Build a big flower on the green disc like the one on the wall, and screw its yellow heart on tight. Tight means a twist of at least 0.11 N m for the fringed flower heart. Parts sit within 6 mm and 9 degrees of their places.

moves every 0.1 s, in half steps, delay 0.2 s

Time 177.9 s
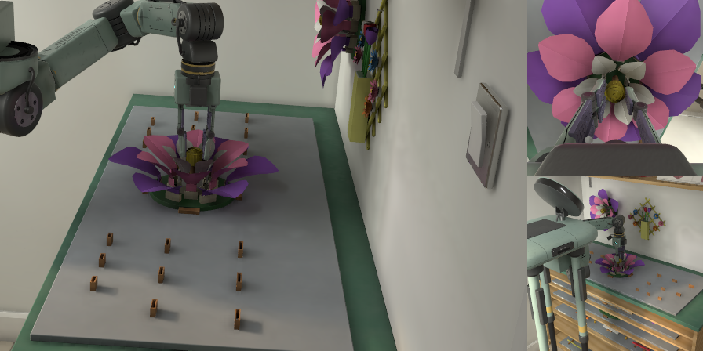C522 R479645629501600501400501509031e430603703

R498506498500624502500e500502502
R498506500500622502500e498502502
R498506500500614502500e500508504
R500506500500602500500e496496500
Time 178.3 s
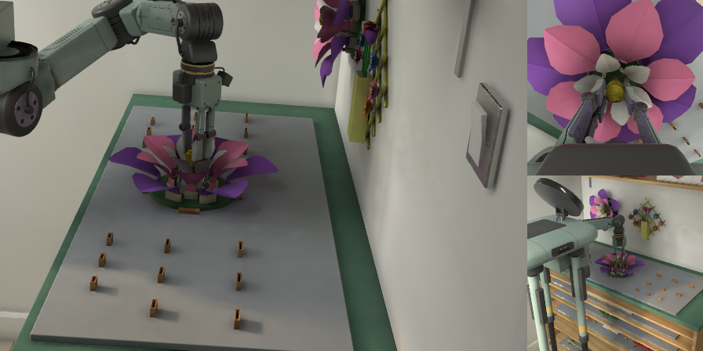C522 R479645629500600501443500582031e430603703

R500506500500584500500e498498500
R500506500500564502500
R500506500500536502500
R498506500500514500500
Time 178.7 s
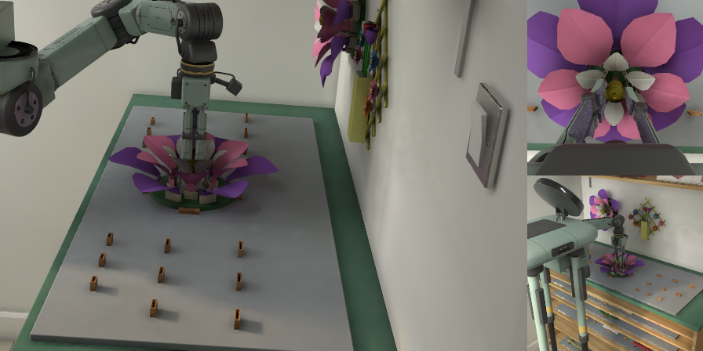C522 R479645630501600500502500600031e429603703

hold
hold
R500506500500500502510
R500506500500500502508
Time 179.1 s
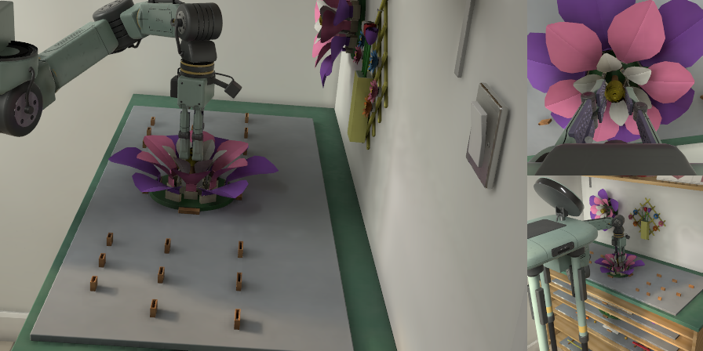C522 R479645630501600500518500598031e430605703

hold
hold
R500500498500494500500
R500498498500452500500e488472498
